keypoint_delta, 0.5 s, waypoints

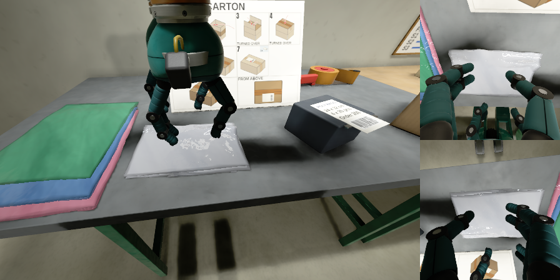R -27 152 201, 1 100 0, -100 1 -9, 55, tips 0 -37 145, 12 35 147, -12 36 147. L -64 151 302, -1 100 0, 100 1 9, 55, tips 0 37 145, 12 -36 147, -12 -36 147. Base. Head -7 40. Camera 235, 0 65 76, 100 0 0

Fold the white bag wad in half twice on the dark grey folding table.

R491499501504501503496501497t500499500i500501500m500500500 L510500498503501504495500496t500500500i500500500m500500500 B500500500 E501500
